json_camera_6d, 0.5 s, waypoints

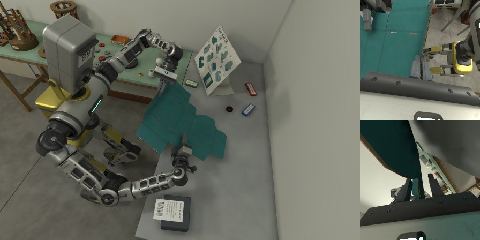R 11 88 940, 6 -69 72, -51 60 61, 40. L -103 -124 933, -38 91 14, -92 -39 5, 3. Base. Camera 907, 7 -61 -79
{"right": {"position": [0.011, 0.088, 0.940], "rotation": [0.855, 0.407, 0.320, -0.515, 0.598, 0.614], "gripper": 0.040}, "left": {"position": [-0.103, -0.124, 0.933], "rotation": [-0.099, 0.112, -0.989, -0.918, -0.395, 0.047], "gripper": 0.003}, "base": [0.000, 0.000, 0.000]}

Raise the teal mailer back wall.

{"right": {"position": [0.010, 0.088, 0.939], "rotation": [0.855, 0.408, 0.320, -0.515, 0.598, 0.614], "gripper": 0.000}, "left": {"position": [-0.103, -0.124, 0.933], "rotation": [-0.095, 0.110, -0.989, -0.916, -0.399, 0.044], "gripper": 0.000}, "base": [0.000, 0.000, 0.000]}
